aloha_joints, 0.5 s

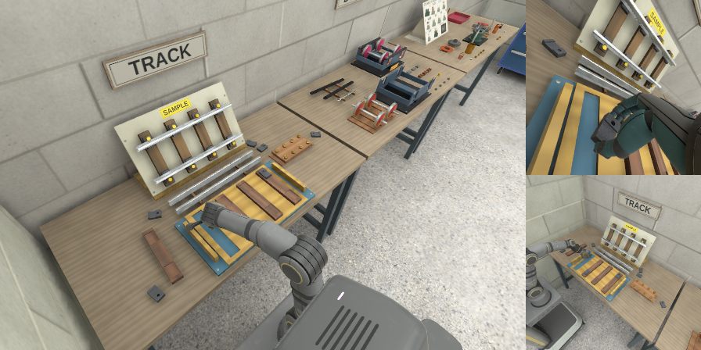R joints 7 9 13 108 -39 40 63, 522 -14 72, 1 -1 -100, 84 -54 1, 43, tips 13 10 104, 17 66 105, 3 66 105. Torso joints 419. Base. Camera -5 290 969, 46 -49 -74, -69 -72 4
[0.118, 0.148, 0.223, 1.878, -0.688, 0.693, 1.108, 0.53, 0.013, 0.010, 0.104, 0.017, 0.066, 0.105, 0.003, 0.066, 0.105, 0.419, 0.000, 0.000, 0.000]

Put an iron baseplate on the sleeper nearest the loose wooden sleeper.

[0.527, 0.311, 0.366, 1.697, -0.150, 0.493, 0.042, 0.34, 0.014, 0.036, 0.099, 0.017, 0.049, 0.101, 0.003, 0.055, 0.102, 0.419, 0.000, 0.000, 0.000]
